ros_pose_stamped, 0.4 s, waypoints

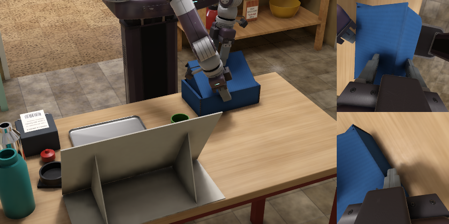R 507 37 71, -2 42 -91, 91 -37 -19, 0. L 370 68 149, 3 -21 -98, -100 -1 -3, 63. Base. Camera 1811 -704 963, -78 31 -54, 38 92 -2
right_pose: {position: {x: 0.5069, y: 0.0367, z: 0.0707}, orientation: {x: -0.822, y: -0.528, z: -0.106, w: 0.185}}
right_gripper: {position: 0.0000}
left_pose: {position: {x: 0.3705, y: 0.0680, z: 0.1495}, orientation: {x: 0.704, y: -0.702, z: 0.087, w: 0.064}}
left_gripper: {position: 0.0631}
base: {forward: 0.0000, left: 0.0000, turn_left: 0.000}

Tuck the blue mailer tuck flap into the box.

right_pose: {position: {x: 0.5062, y: 0.0368, z: 0.0706}, orientation: {x: -0.822, y: -0.528, z: -0.105, w: 0.185}}
right_gripper: {position: 0.0001}
left_pose: {position: {x: 0.3817, y: 0.0683, z: 0.1230}, orientation: {x: 0.693, y: -0.705, z: 0.151, w: 0.000}}
left_gripper: {position: 0.0628}
base: {forward: 0.0000, left: -0.0001, turn_left: 0.000}
